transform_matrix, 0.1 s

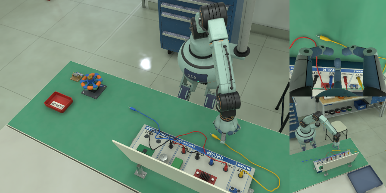R 445 302 69, -5 4 -100, 38 92 2, 24, tips 0 -20 133, 17 10 133, -17 10 133. Base. Camera 1199 421 1191, -54 -38 -75, -48 87 -9
matrix: -0.923 0.382 -0.047 0.445 0.380 0.924 0.040 0.302 0.059 0.019 -0.998 0.069; gripper: 0.024; thumb: 0.000 -0.020 0.133; index: 0.017 0.010 0.133; middle: -0.017 0.010 0.133
base: 0.000 0.000 0.000

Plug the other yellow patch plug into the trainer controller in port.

matrix: -0.960 0.272 -0.073 0.437 0.281 0.936 -0.212 0.291 0.011 -0.224 -0.975 0.051; thumb: 0.000 -0.021 0.132; index: 0.017 0.010 0.132; middle: -0.018 0.010 0.133
